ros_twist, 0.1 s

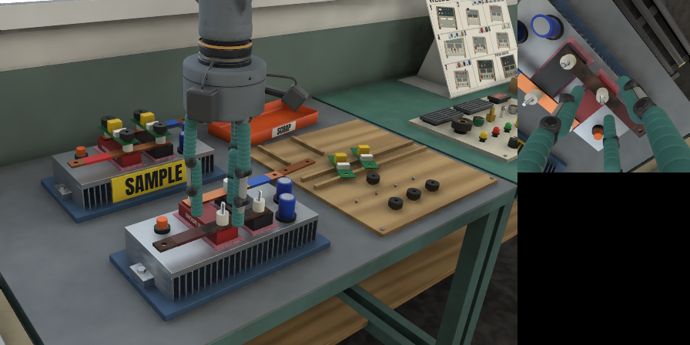R 444 -383 115, 0 2 -100, 0 100 2, 53. Camera 829 139 494, -58 -68 -45, -78 63 6

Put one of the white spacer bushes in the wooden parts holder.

twist: {linear: {x: 0.005, y: 0.004, z: -0.026}, angular: {x: 0.00, y: 0.00, z: 0.00}}
gripper: {position: 0.053}
